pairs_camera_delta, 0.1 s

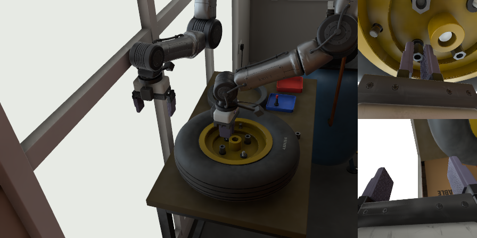R -70 -33 1053, 10 80 59, 94 12 -32, 94. L 159 42 1142, 10 80 59, -45 56 -69, 16. Camera 837, -10 -80 -59

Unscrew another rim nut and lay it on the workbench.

R: position x=+0 y=+0 z=+0 | L: position x=+1 y=-3 z=-2 rotation rx=-2.8 ry=-24.3 rz=-17.5 grip=-16
